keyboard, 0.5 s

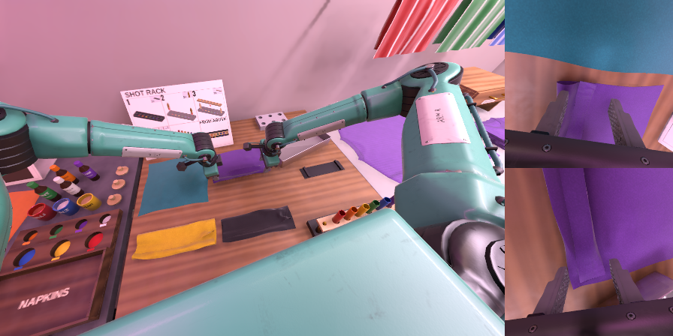R 51 564 486, -13 96 23, -25 -26 93, 50. L -159 562 442, -1 96 28, -26 -27 93, 50. Base. Camera 1417, 0 77 64, 100 0 0

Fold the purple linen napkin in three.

R> f6 w1 i2 L> f7 w1 i2
